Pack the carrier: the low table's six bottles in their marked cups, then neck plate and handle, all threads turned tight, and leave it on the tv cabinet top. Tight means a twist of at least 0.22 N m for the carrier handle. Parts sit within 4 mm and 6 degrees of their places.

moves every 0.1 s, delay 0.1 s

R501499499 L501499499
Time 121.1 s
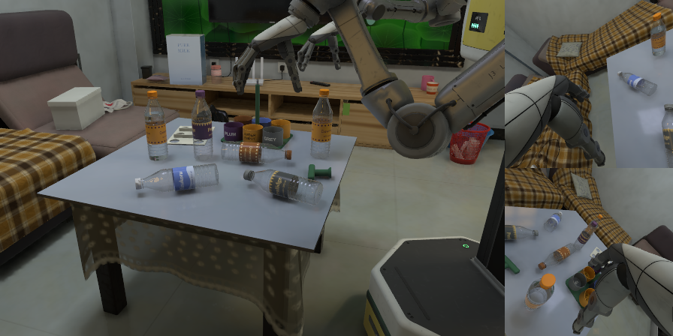C524 R558555592500600500400500493104t509490633i525612635m507613635r489613631e666512622 L510545465500600500600500507104t509510633i525388635m506387635r489387631e580558429

R497498494t501503501i500497501m500496500r500496500
R491497487t500506501m500498500
R482495477500501500500t500518504i499491503m500495501
R475494468t500501500i500499500m500499500
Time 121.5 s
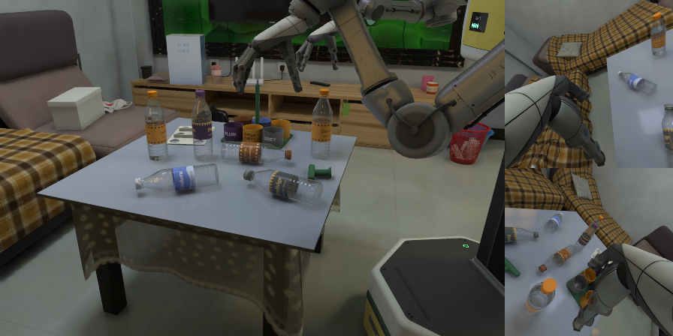C524 R554555587500600500400500493095t510497635i525608636m507610636r489609631e660512624 L510545465500600500600500507104t509510633i525388635m506387635r489387631e580558429

R471493462t499505501i500499500m500497500
R470493460500501501500t499513501i500495501m500495500
R469493459t499495499i500501500m500500499
R469493459500501501500t498500500i500496500m500499500
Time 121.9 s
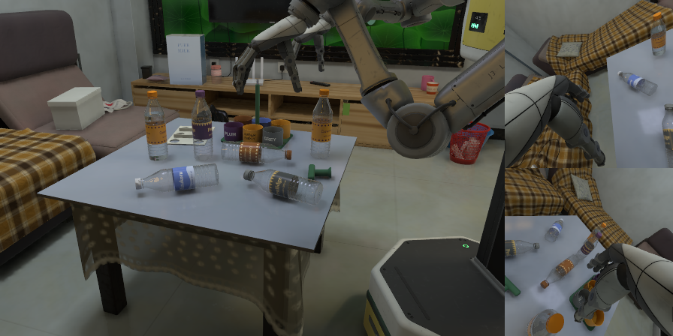C524 R543553573500600500400500495082t511507637i524604637m506605636r489609631e643513626 L510545465500600500600500507104t509510633i525388635m506387635r489387631e580558429

R469493459499501500500t498487497i500505498m500503500e438517489
R469492459499501500500m500502500e439523483
R471493460499501501500t499494498e443522479
R473493464500501501500e449518478
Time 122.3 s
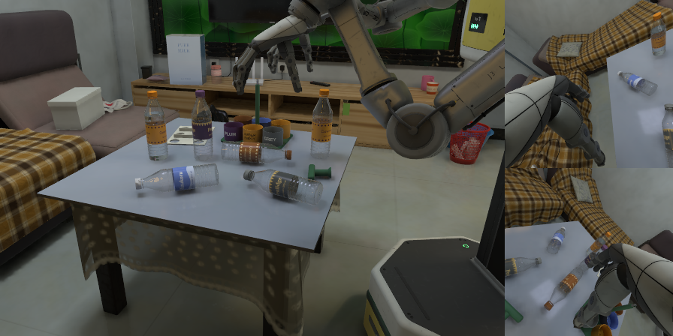C524 R528550555501600500400501497098t509494634i525608635m506608635r489609631e611520620 L510545465500600500600500507104t509510633i525388635m506387635r489387631e580558429

R479494471
R485495479
R492497487
hold
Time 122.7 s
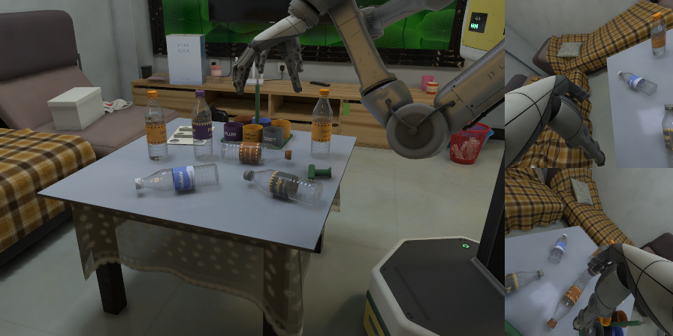C524 R521549546500600500400500497099t509494634i525609635m506608635r489609631e600524615 L510545464500600500600500507104t509510633i525388635m506387635r489387631e580558429

hold
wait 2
R501498499
hold
hold
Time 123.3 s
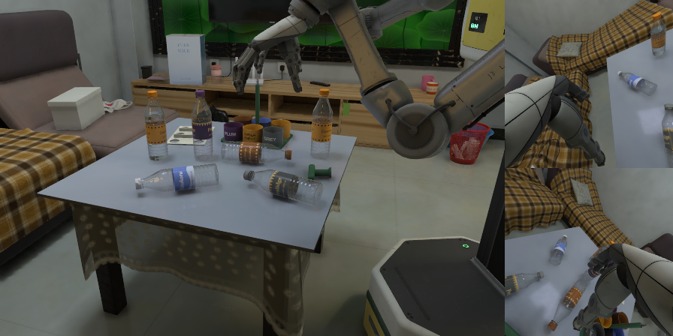C524 R520549546500600500400500497099t509494634i525609635m506608635r489609631e598525614 L510545464500600500600500507104t509510633i525388635m506387635r489387631e580558429

R501498499
R501500499 L501501499
R501505499e500508499 L501506499e500506500
R501513499e500515499 L501513499e499513500
R501519499e500521499 L501519500e499520500
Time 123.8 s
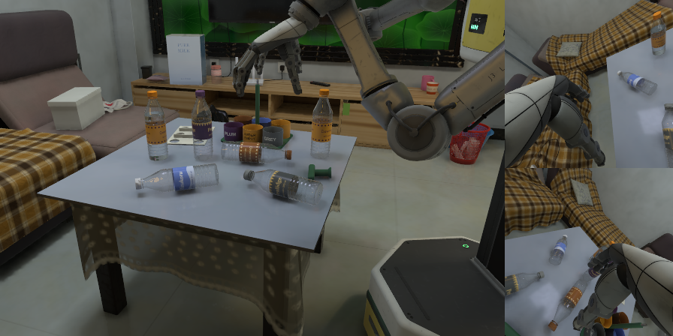C524 R521550546500600500400500497099t509494634i525609635m506608635r489609631e598526614 L510547464500600500600500507104t509510633i525388635m506387635r489387631e580559429

R501524499e501524499 L501524500e501523500
R501525499e501525499 L501525499e502524499
R501523499e501523499 L501523499e501523500
R501520499e500522500 L501520499e500521500
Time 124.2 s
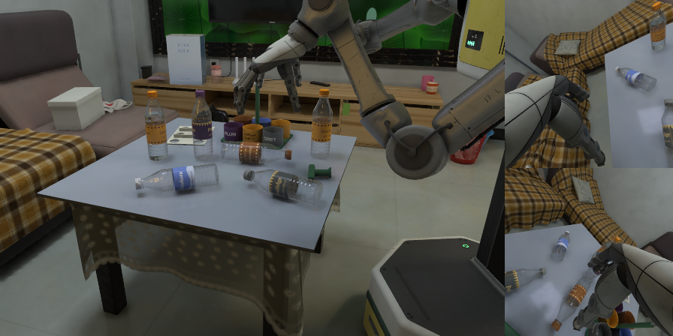C524 R520562546500600500400500497099t509494634i525609635m506608635r489609631e599537614 L510558465500600500600500507104t509510633i525388635m506387635r489387631e581570428

R501520500e500522500 L501520499e500521500
R501521500e500522500 L501521499e500521500
R501521499e500522500 L501521499e500521500
R501519499e499521500 L501519500e499520500
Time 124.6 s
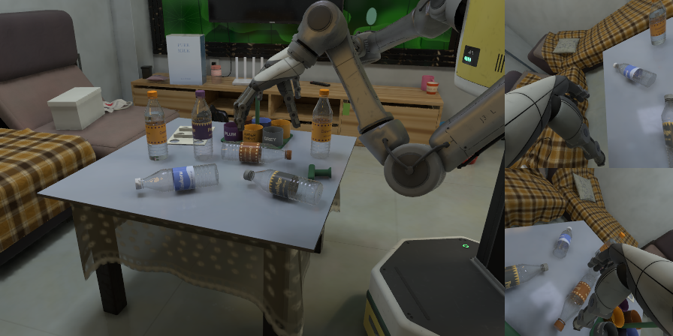C524 R521571546500600500400500497099t509494634i525609635m506608635r489609631e599546614 L510567464500600500600500507104t509510633i525388635m506387635r489387631e581579428

R501518499e499521500 L501518500e498520500
R501519499e499521500 L501520499e499521500
R501521499e500522500 L501522499e500522500
R501520500e500522500 L501521499e500522500
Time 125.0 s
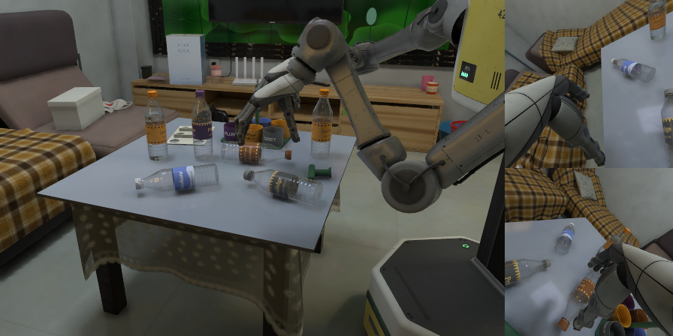C524 R521578546500600500400500497099t509494634i525609635m506608635r489609631e599553614 L510574464500600500600500507104t509510633i525388635m506387635r489387631e581586428

R501519500e500522500 L501519499e499521500
R501516499e498520500 L500516499e497519501
R501511499e497515500 L500511500e496514502
hold
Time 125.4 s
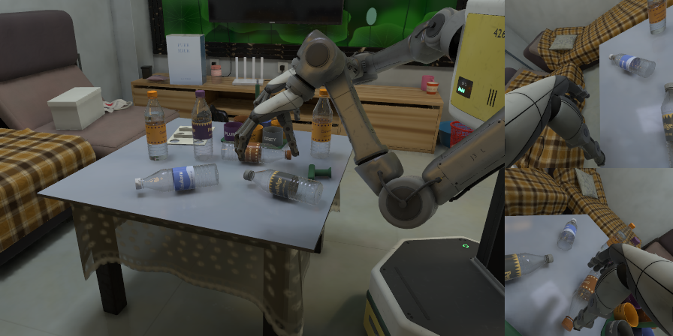C524 R521586546500600500400500497099t509494634i525609635m506608635r489609631e599561614 L510582464500600500600500507104t509510633i525388635m506387635r489387631e581594428

hold
hold
hold
L501500499
